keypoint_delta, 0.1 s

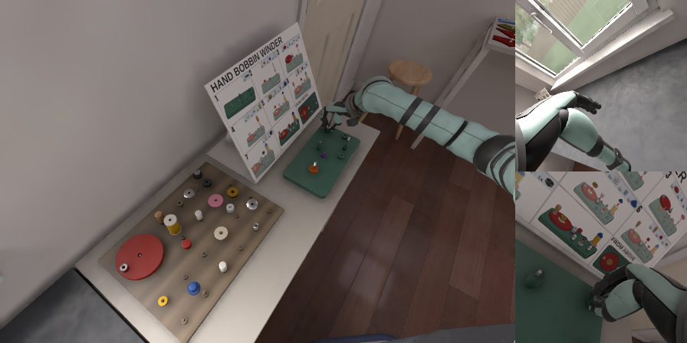R 247 569 620, 0 100 0, -63 0 78, 6, tips 12 29 104, 21 46 105, 4 49 104. L -111 294 -304, 0 100 0, 100 0 8, 81, tips 13 10 103, 18 -89 104, 3 -90 105. Base. Camera 612, 2 79 61, 100 -3 0

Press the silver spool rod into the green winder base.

R500500501496500504504500494t502511496i498495498m500494498 L500500501 B500500500
